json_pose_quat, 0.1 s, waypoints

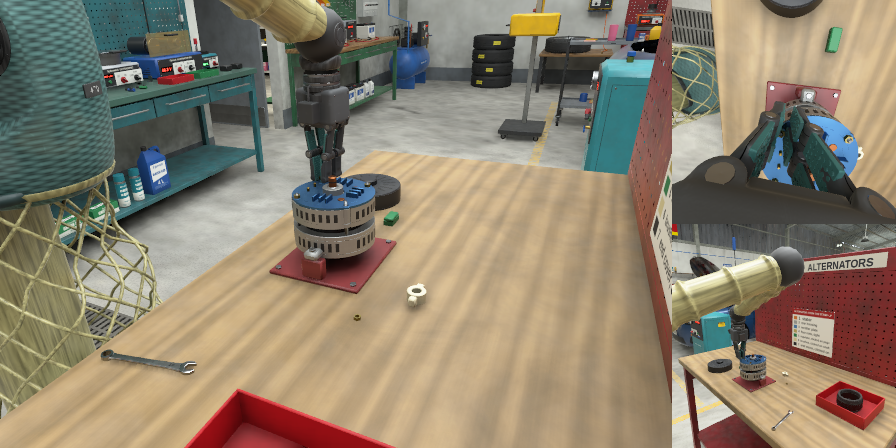R 699 -133 149, 0 0 -100, 86 -52 0, 10. Camera 802 -954 424, -10 90 -42, 100 9 -4
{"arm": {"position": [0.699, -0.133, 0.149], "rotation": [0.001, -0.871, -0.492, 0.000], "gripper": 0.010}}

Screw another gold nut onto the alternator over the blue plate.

{"arm": {"position": [0.701, -0.137, 0.149], "rotation": [0.000, -0.934, -0.358, 0.004], "gripper": 0.006}}
